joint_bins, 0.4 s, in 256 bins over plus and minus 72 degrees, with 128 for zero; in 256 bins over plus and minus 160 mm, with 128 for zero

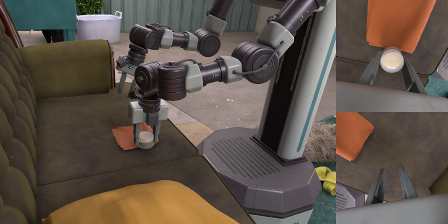R joints 14 2 2 90 -43 -86 -11, 532 -185 500, 29 1 -96, 75 -62 23, 31. L joints 31 -2 -9 55 -57 -78 -24, 528 63 447, 0 -12 -99, -100 0 0, 50. Torso joints 514. Camera 781 780 926, -37 -82 -44, -92 38 7

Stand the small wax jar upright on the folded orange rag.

128 128 128 128 128 128 128 77 135 121 116 116 142 133 128 98 128
